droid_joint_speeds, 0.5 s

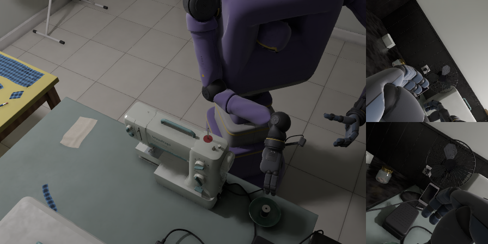R joints 26 0 -29 87 140 76 -108, 584 -169 919, 39 -9 -92, 69 -63 36, 45, tips 17 10 105, 26 70 107, 7 70 107. L joints 45 41 -75 89 27 25 125, 490 65 1014, -12 -98 17, -99 14 9, 83, tips 17 11 104, 26 -92 107, 7 -92 107. Torso joints 413. Camera 1028 -543 1897, -62 13 -78, 25 97 -4

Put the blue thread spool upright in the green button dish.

[0.00, 0.00, 0.00, 0.01, 0.00, 0.01, 0.00, 0.46, 0.000, 0.000, 0.000, 0.000, 0.000, 0.000, 0.000, 0.000, 0.000, 0.00, 0.00, 0.00, 0.00, 0.00, 0.00, 0.00, 0.00, 0.000, 0.000, 0.000, 0.000, 0.000, 0.000, 0.000, 0.000, 0.000, 0.000]
